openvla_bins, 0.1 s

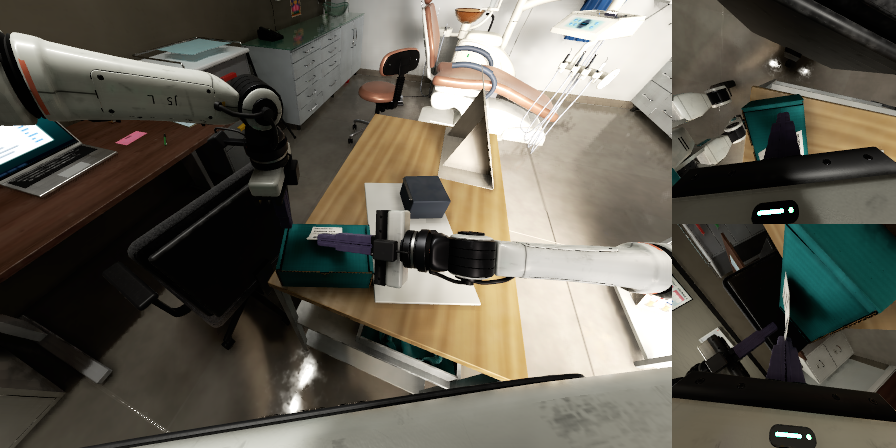R -23 33 465, -86 -5 51, -2 100 8, 0. L -114 -4 516, 0 64 77, 2 -77 64, 0. Base. Head -7 50. Camera 1331, 0 -65 -76

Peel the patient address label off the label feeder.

128 133 130 128 128 128 1 140 128 133 128 128 128 1 128 128 128 128 128
